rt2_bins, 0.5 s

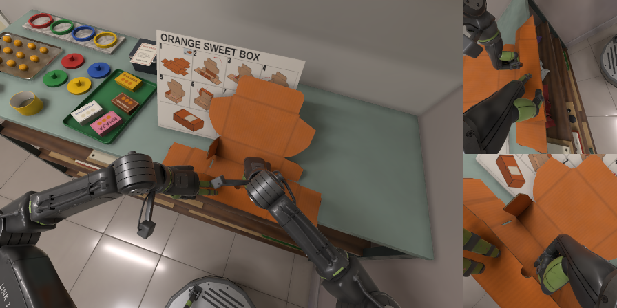R 528 185 876, -5 -1 -100, 89 45 -5, 0, tips 21 44 80, 17 47 124, 6 44 74, -10 40 66, -22 38 60. L 382 327 912, 1 33 -95, -62 74 25, 55, tips 34 -78 99, 27 -144 97, 3 -154 102, -9 -38 59, -21 -38 55. Base. Camera 275 140 1510, 43 19 -89, 51 -86 6

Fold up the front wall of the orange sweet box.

0 128 129 128 128 128 128 255 128 128 128 128 127 128 128 128 128 128 128 128 128 128 128 98 130 118 83 102 137 103 128 128 128 128 128 128 132 121 119 128 128 128 128 128 128 128 128 128
